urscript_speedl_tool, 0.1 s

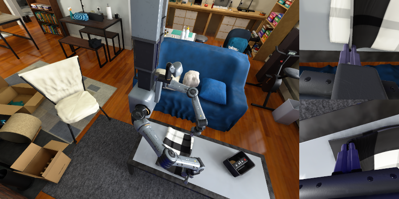R 363 1258 275, -14 99 6, -91 -16 38, 3. L 521 1257 652, -14 99 5, -91 -15 39, 3. Base. Camera 1310, 4 74 67, 100 -5 0

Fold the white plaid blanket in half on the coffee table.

speedl(in_tool([-0.001, -0.056, 0.048, 0.00, 0.00, 0.00]), a=5) # right
rq_move(254) # right
speedl(in_tool([-0.005, -0.052, 0.052, -0.09, -0.02, -0.09]), a=5) # left
rq_move(255) # left
set_base([0.000, 0.000, 0.00])
